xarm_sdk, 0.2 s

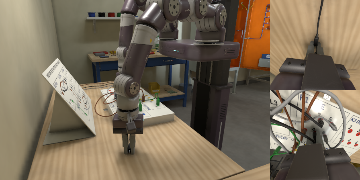R 403 0 886, 0 1 -100, 51 -86 0, 12. L 499 378 832, 0 0 -100, -93 37 0, 12. Base. Camera 636 876 1210, -29 -90 -31, -95 32 -3
right.set_servo_cartesian([402.6, 0.0, 885.9, -179.8, -0.2, 30.4])
right.set_gripper_position(106)
left.set_servo_cartesian([499.2, 378.4, 832.1, -179.9, 0.2, -111.8])
left.set_gripper_position(106)
base.move(0.0, 0.0, 0.0)

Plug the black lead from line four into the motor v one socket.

right.set_servo_cartesian([402.1, -0.4, 886.1, -179.7, 0.0, 30.4])
right.set_gripper_position(0)
left.set_servo_cartesian([500.1, 377.9, 829.7, -179.6, 0.4, -111.8])
left.set_gripper_position(3)
base.move(0.1, -0.1, 0.0)
